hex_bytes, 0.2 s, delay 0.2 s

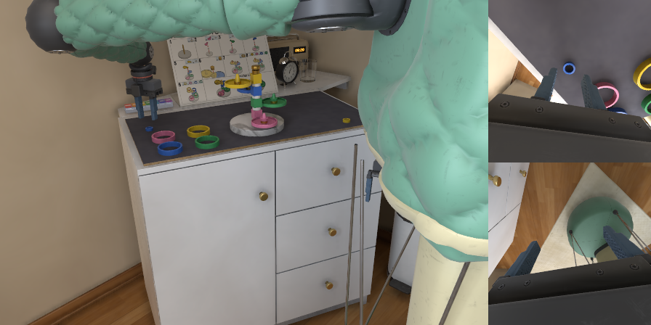R 405 673 1139, -8 98 -16, 90 0 -44, 110. L -336 468 1398, 0 100 0, 91 0 -42, 43. Camera 1329, -1 42 91, 100 3 0

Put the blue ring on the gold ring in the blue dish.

8008008008008008000007FE7F88D48008008009B7
